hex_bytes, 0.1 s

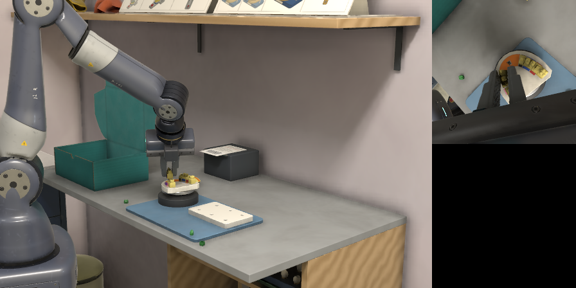R -114 393 1463, -7 84 53, 99 -1 15, 14. Camera 480, 0 22 98, 100 0 0

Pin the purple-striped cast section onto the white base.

7FA807816800800800EA9
